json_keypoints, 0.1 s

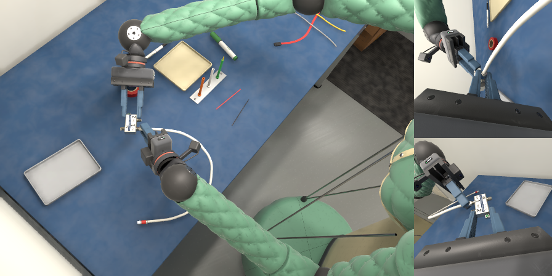R 785 215 149, -49 74 -46, 85 52 -8, 29. L 724 234 151, 81 -44 -39, -27 31 -91, 11. Camera 457 593 1112, 11 -41 -90, -83 -54 14
{"right": {"points": [844.1, 126.0, 204.4, 764.0, 201.7, 151.1, 805.5, 227.3, 147.5]}, "left": {"points": [627.6, 287.7, 197.4, 720.2, 239.2, 136.5, 728.6, 229.7, 164.6]}}

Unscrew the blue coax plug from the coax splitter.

{"right": {"points": [843.3, 120.0, 166.1, 773.1, 213.3, 136.8, 790.1, 223.6, 135.4]}, "left": {"points": [621.9, 293.1, 174.2, 723.3, 236.3, 142.7, 726.2, 234.2, 162.4]}}
